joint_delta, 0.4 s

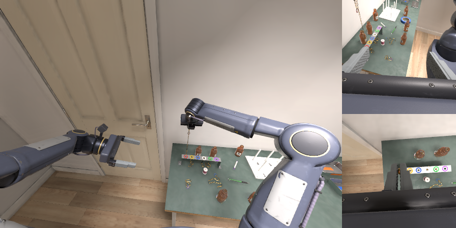R joints 16 31 52 90 114 -68 58, 566 -149 1159, 49 -7 -87, -15 -99 0, 4. L joints -1 9 -16 110 48 81 64, 379 129 1187, 0 -92 -40, -100 -3 7, 110. Torso joints 577. Base. Camera 61 -5 1609, 82 -5 -57, -6 -100 0

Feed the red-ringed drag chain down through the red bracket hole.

R500500500500500500500496 B500500500
